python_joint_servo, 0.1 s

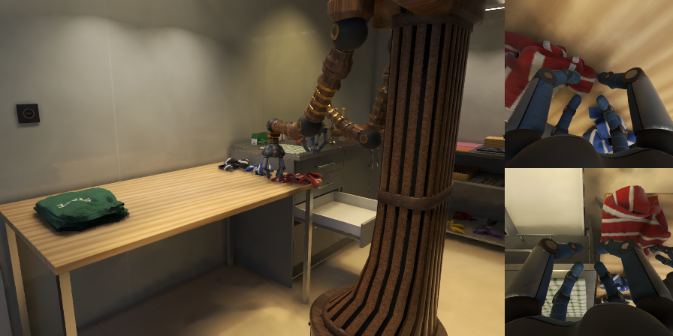R joints -21 10 34 112 -5 -115 -59, 585 -322 959, 9 0 -100, 72 69 6, 40, tips 0 -30 179, 30 0 179, 0 30 179, -30 0 179. L joints -29 33 1 57 -1 -90 -63, 694 -85 830, 0 0 -100, 1 100 0, 53, tips 0 36 179, 36 0 179, 0 -36 179, -37 0 179. Torso joints 530. Base. Camera -572 1440 1319, 67 -71 -22, -73 -68 0
right.servo_j([-0.363, 0.167, 0.585, 1.957, -0.082, -2.006, -1.025])
right.gripper.move(0.040)
right.move_thumb(0.000, -0.030, 0.179)
right.move_index(0.030, 0.000, 0.179)
right.move_middle(0.000, 0.030, 0.179)
right.move_ring(-0.030, 0.000, 0.179)
left.servo_j([-0.503, 0.576, 0.024, 0.999, -0.016, -1.575, -1.102])
left.gripper.move(0.053)
left.move_thumb(0.000, 0.036, 0.179)
left.move_index(0.036, 0.000, 0.179)
left.move_middle(0.000, -0.036, 0.179)
left.move_ring(-0.037, 0.000, 0.179)
torso.move(0.530)
base.move(0.000, 0.000, 0.000)

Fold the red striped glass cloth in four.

right.move_thumb(0.000, -0.029, 0.178)
right.move_index(0.029, 0.000, 0.178)
right.move_middle(0.000, 0.029, 0.178)
right.move_ring(-0.030, 0.000, 0.180)
left.servo_j([-0.501, 0.579, 0.023, 0.972, -0.015, -1.549, -1.103])
left.move_thumb(0.000, 0.037, 0.179)
left.move_middle(0.000, -0.037, 0.179)
left.move_ring(-0.036, 0.000, 0.179)
